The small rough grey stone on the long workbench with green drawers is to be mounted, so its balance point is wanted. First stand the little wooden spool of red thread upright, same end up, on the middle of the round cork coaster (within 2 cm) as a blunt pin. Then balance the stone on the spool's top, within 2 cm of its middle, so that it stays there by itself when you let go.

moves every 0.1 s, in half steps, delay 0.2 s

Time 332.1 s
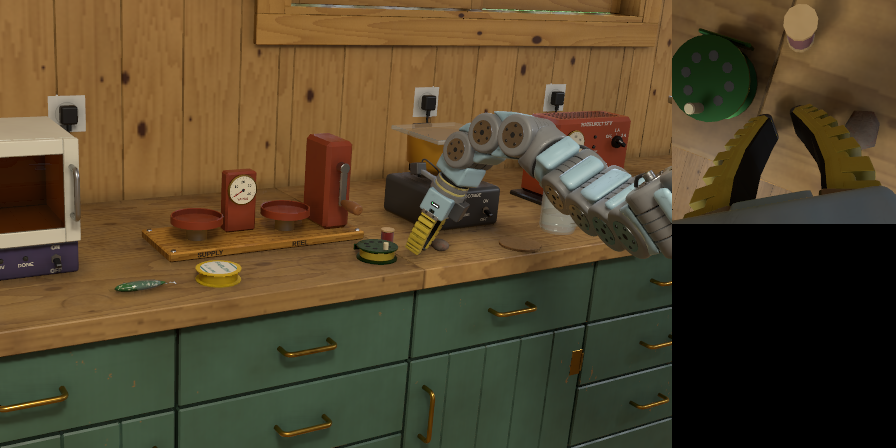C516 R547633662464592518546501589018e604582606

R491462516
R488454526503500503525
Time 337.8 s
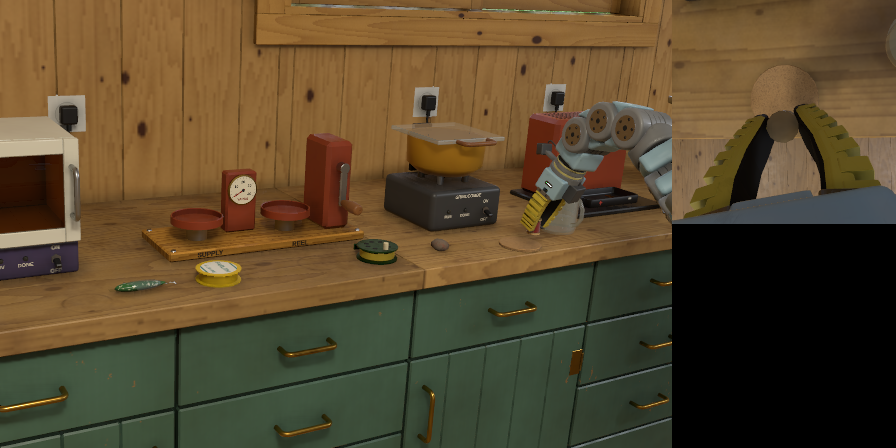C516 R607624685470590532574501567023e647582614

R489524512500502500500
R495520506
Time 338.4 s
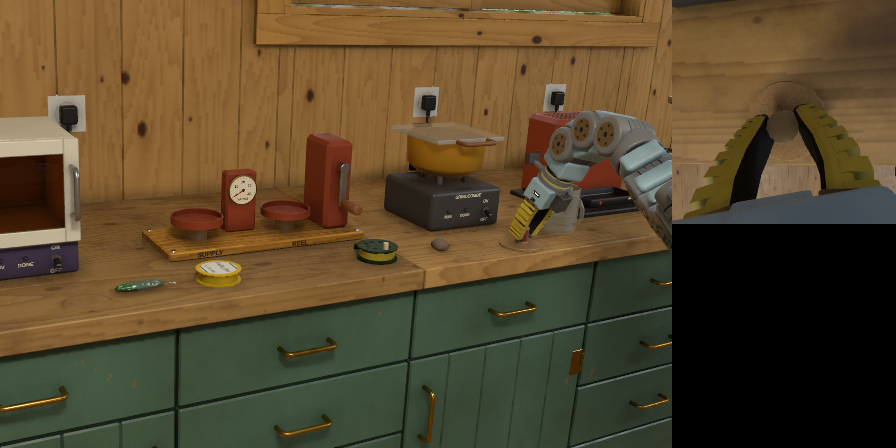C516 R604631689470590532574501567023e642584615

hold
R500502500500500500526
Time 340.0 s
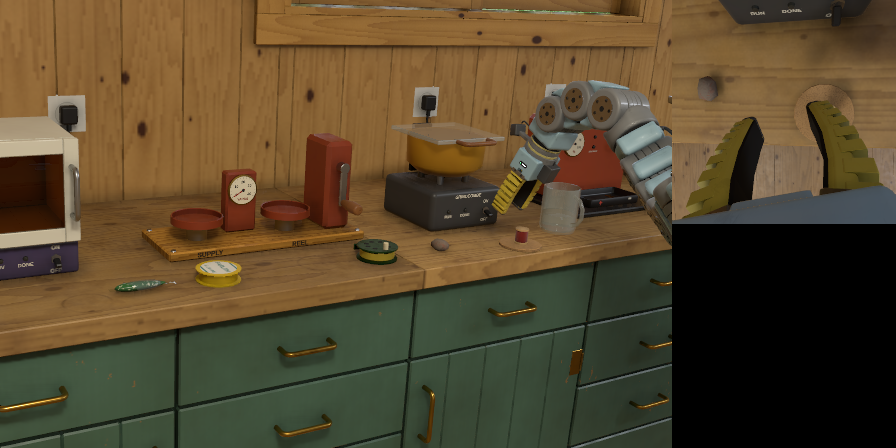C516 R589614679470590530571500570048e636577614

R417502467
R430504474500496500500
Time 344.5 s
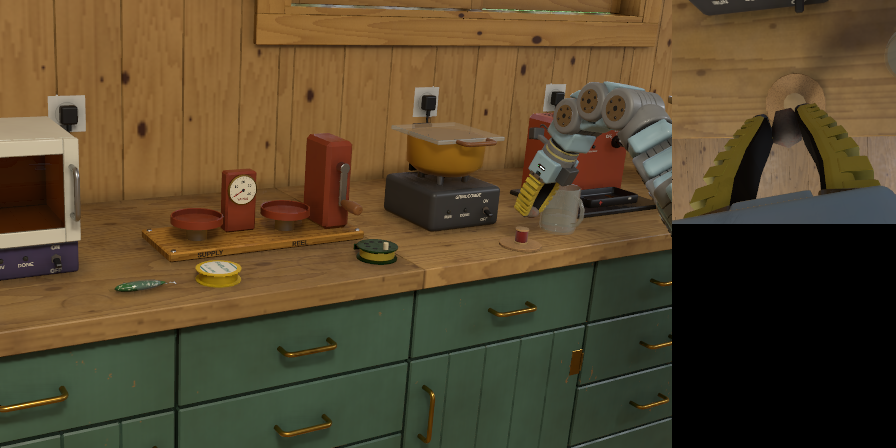C516 R606616684472591530574501567024e645575615

hold
hold
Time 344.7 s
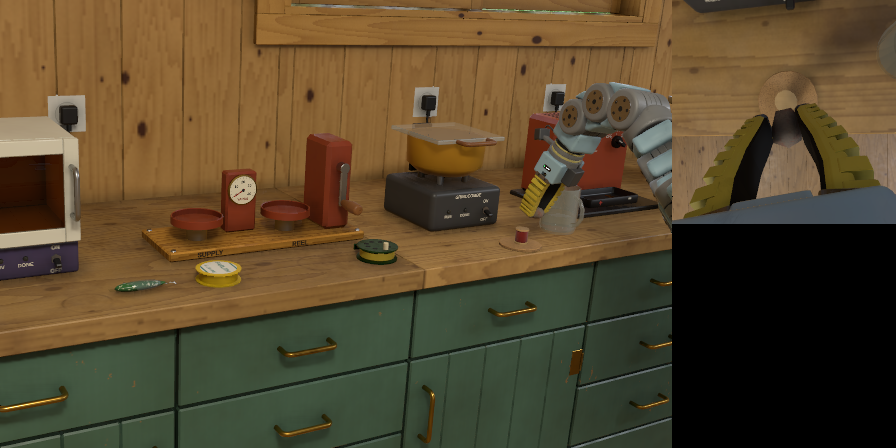C516 R608616684472591530574501567024e646575615

hold
R493506508
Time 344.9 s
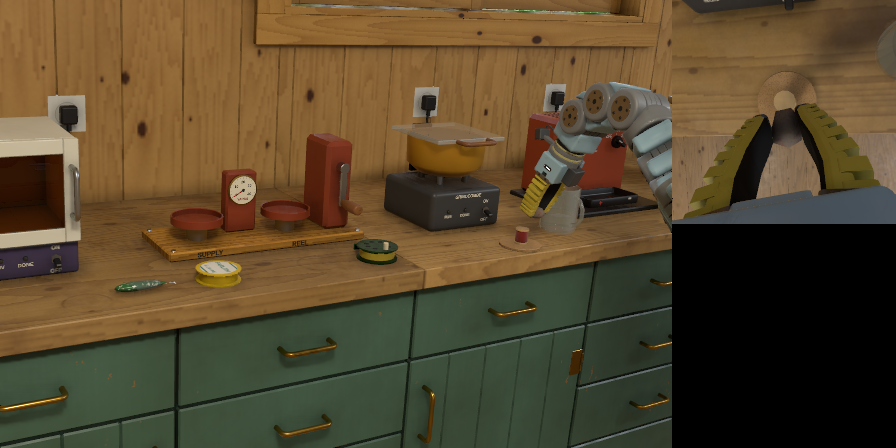C516 R608616684472591530574500567024e646575615

R484512515
R479518518
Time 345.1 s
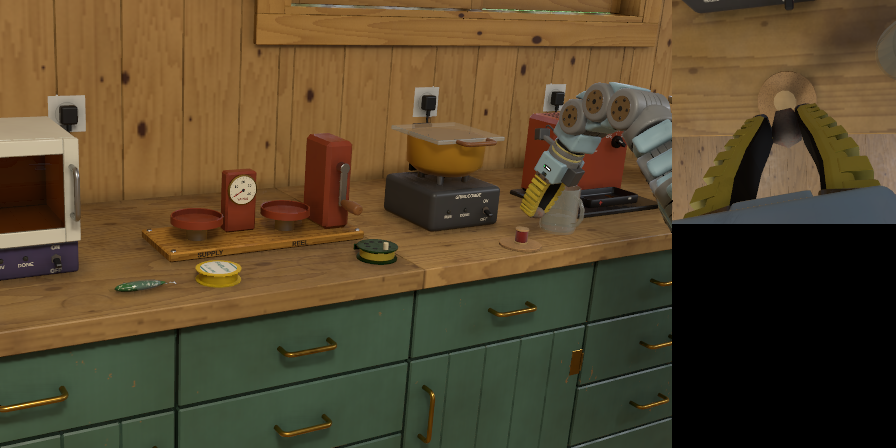C516 R607617685472591530574501567024e645575615

R481522518
R489524512
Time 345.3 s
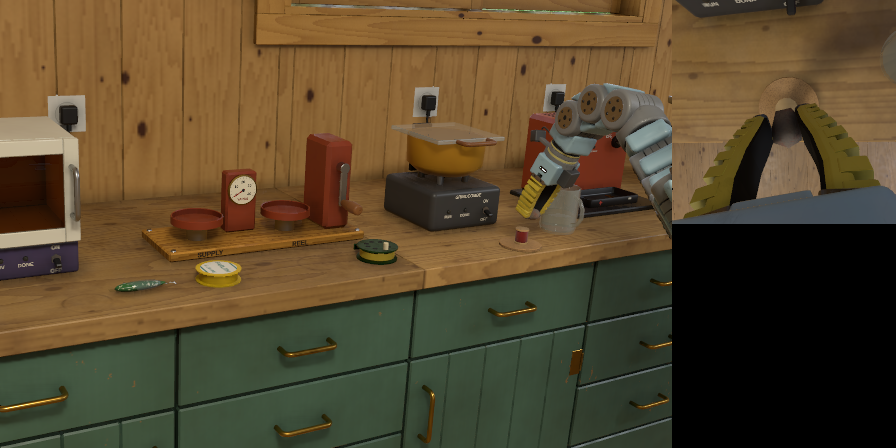C516 R605619687472591530574501567024e641575616

R496522507
R500518503501500498500
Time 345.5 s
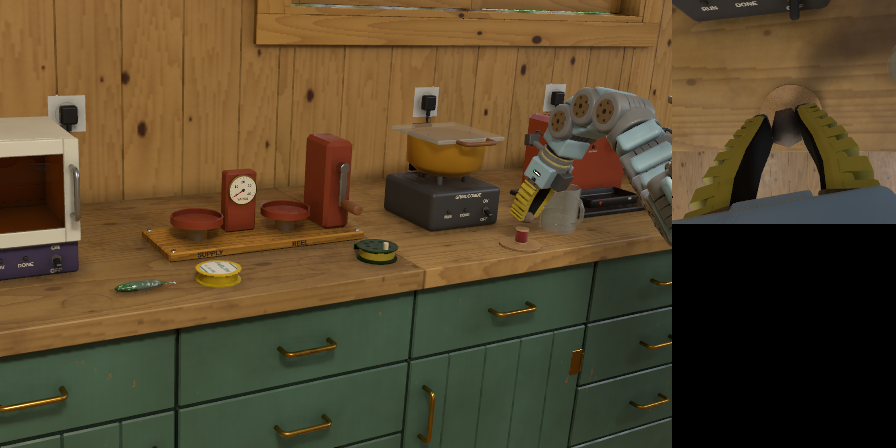C516 R603621689472591530574501567024e639576617

R499512502
hold
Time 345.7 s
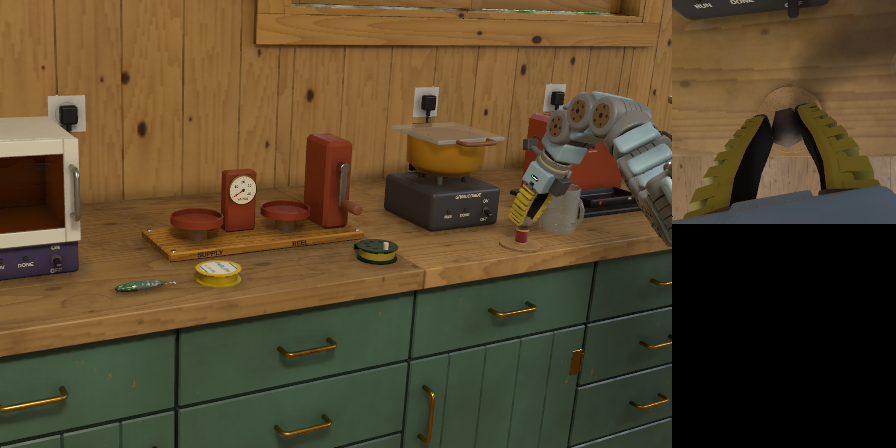C516 R603624689473591530574500567024e638577617

hold
R500502500500500500529
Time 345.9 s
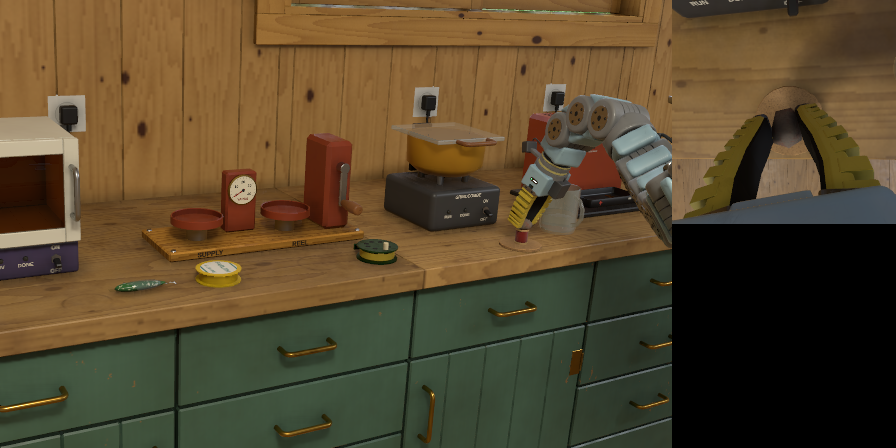C516 R603624689473591530574500567024e638578617

hold
hold
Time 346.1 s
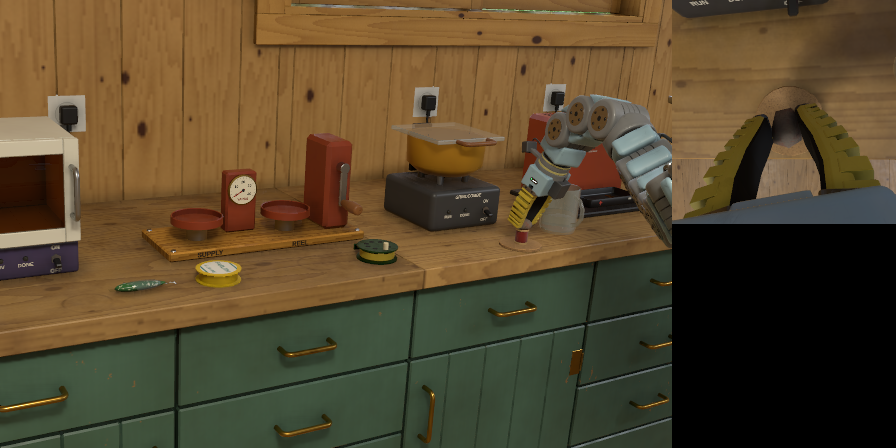C516 R603624689473591530574500567025e638578617

hold
R500498500
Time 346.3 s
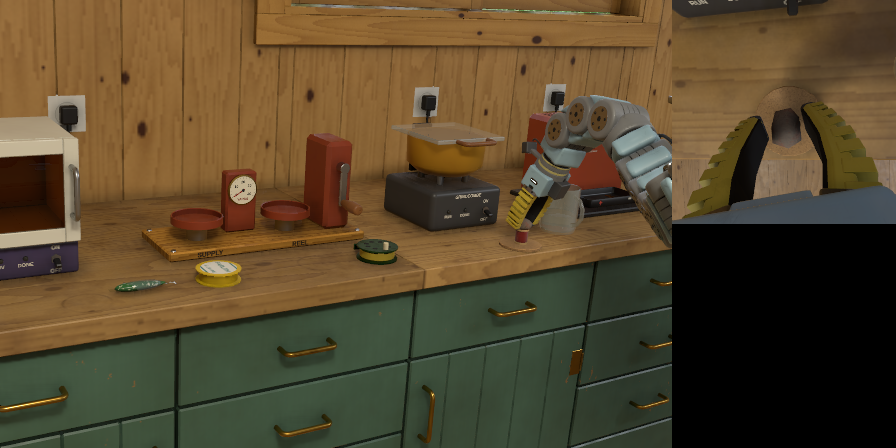C516 R603624689473591530574500567050e638578617

R501488498
R504476495
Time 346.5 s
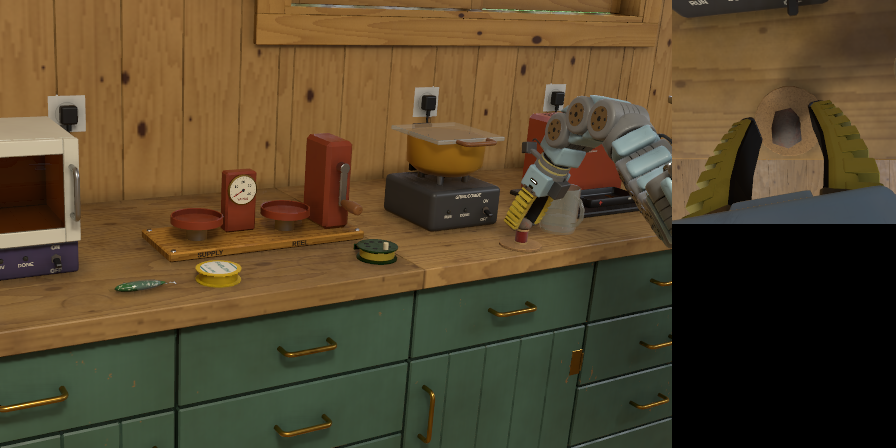C516 R603624689473591530574500567050e638578617

R507460492
R511446491500500500521
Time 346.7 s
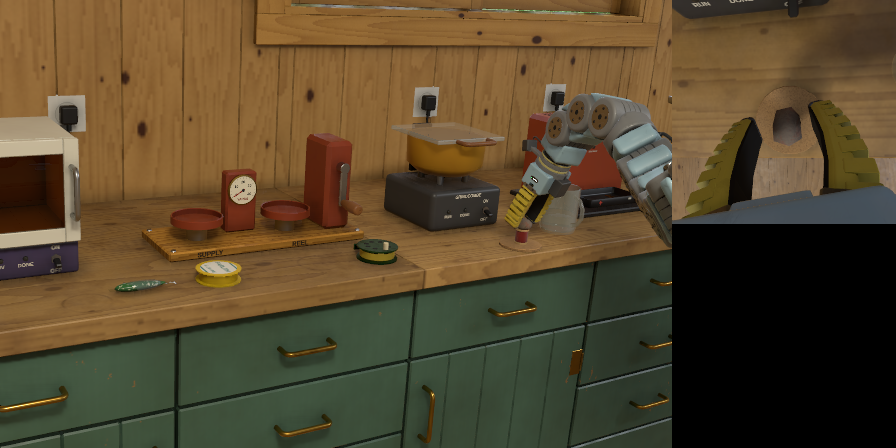C516 R603622689473591530574500567050e639577617

R513442488
R516444485498500499530
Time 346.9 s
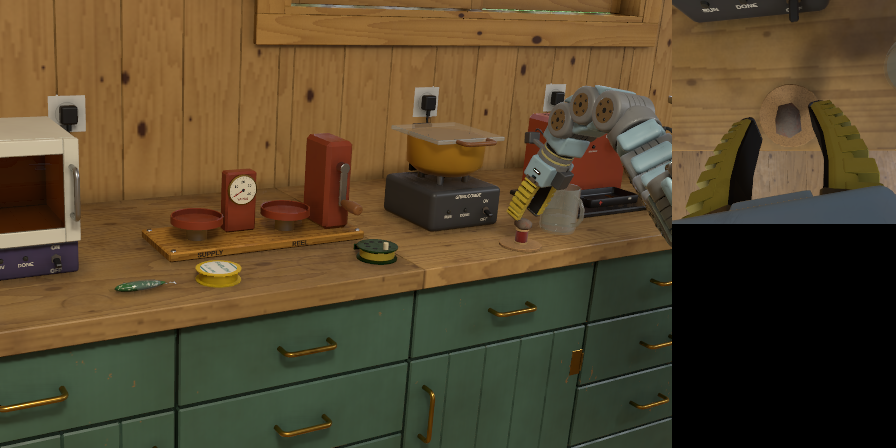C516 R604616688473591531574500567056e641574617

R513452485
R511462488499500502508
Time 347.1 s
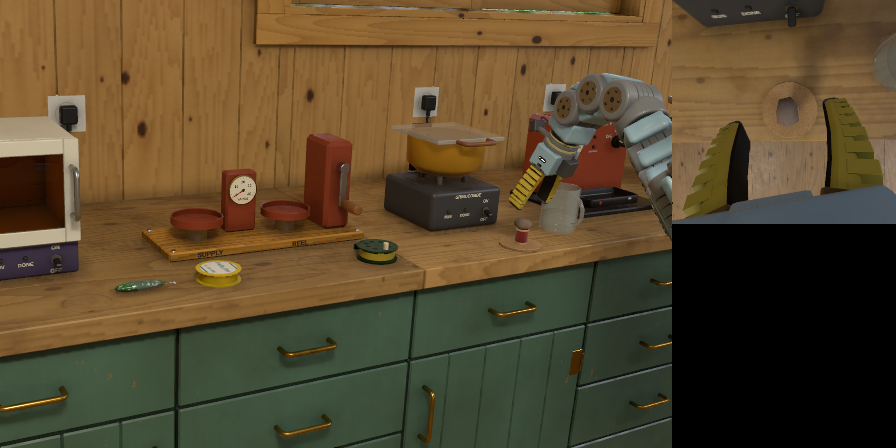C516 R606610686473591531574499567083e643570616

R511476491
R507484495
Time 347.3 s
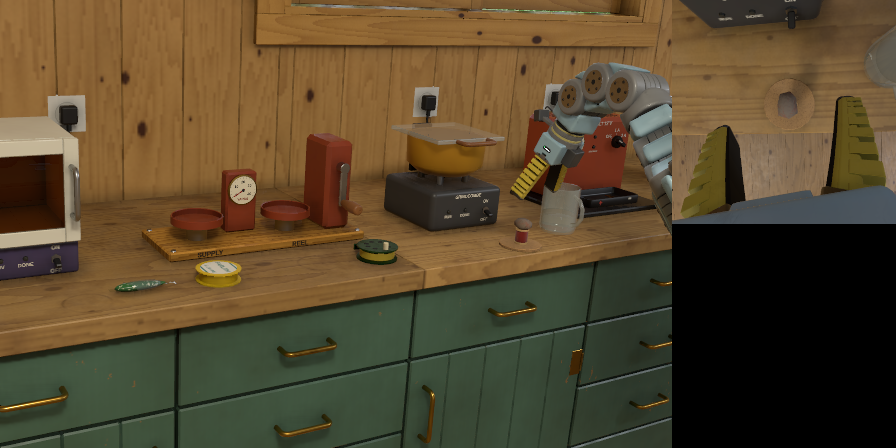C516 R607605684473591531574499567091e645568616

hold
R500496500
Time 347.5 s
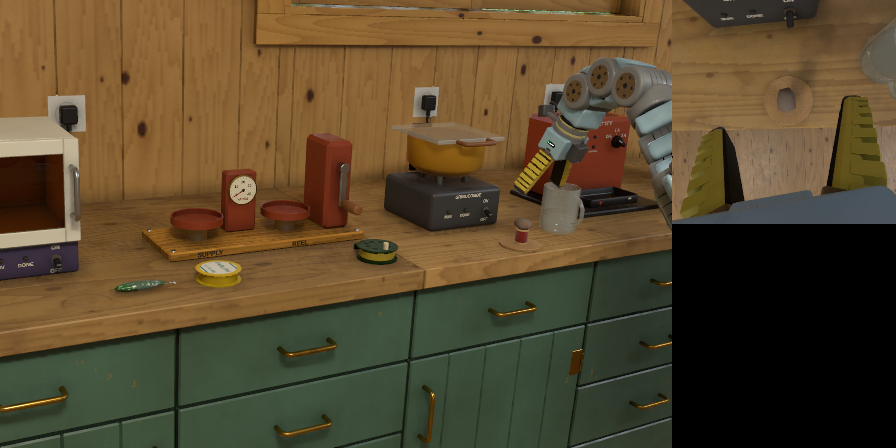C516 R608604684473591530574500567092e646567616

hold
hold
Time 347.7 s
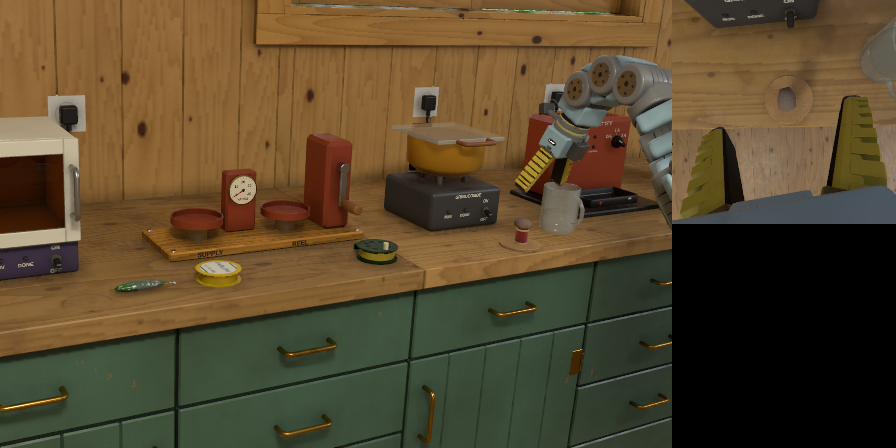C516 R608603684473591530574500567092e646567616

hold
hold
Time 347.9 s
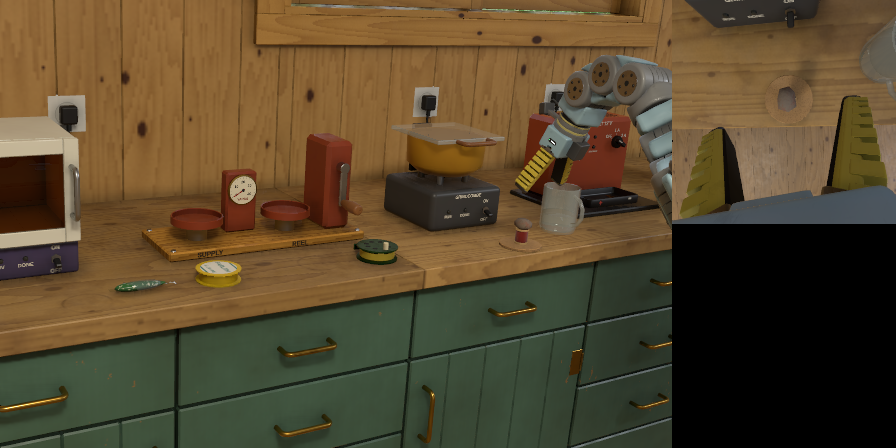C516 R608603684473591530574500567092e646567616

hold
hold
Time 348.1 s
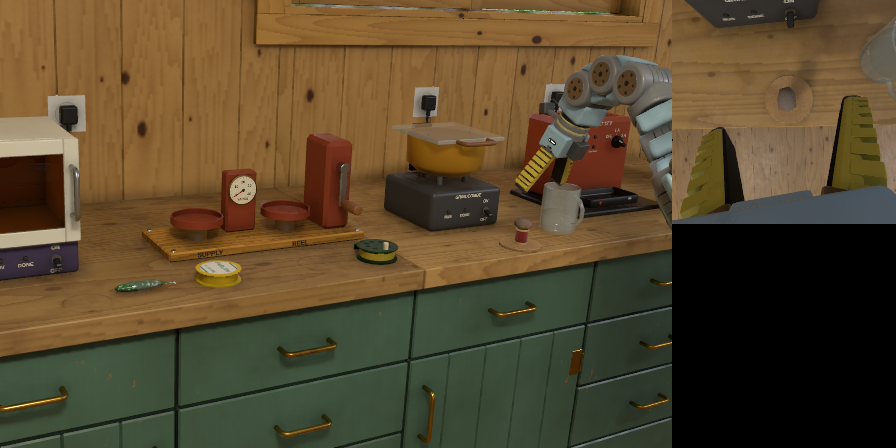C516 R608603684473591530574500567092e646567616

hold
hold
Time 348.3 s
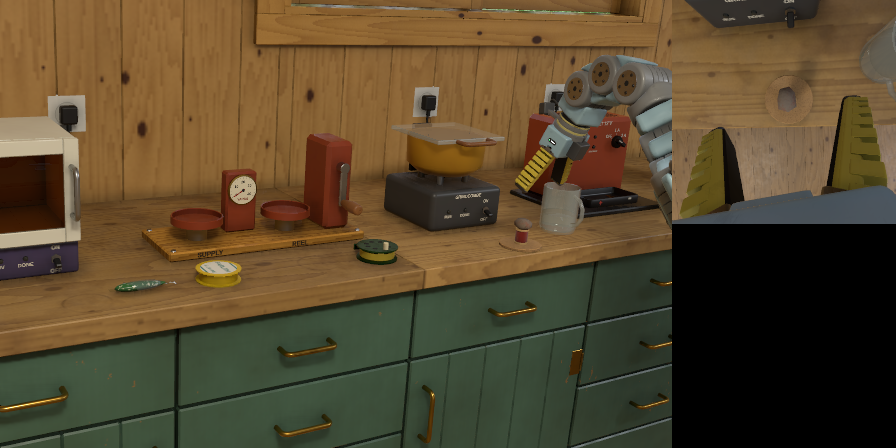C516 R608603684473591530574500567092e646567616

done
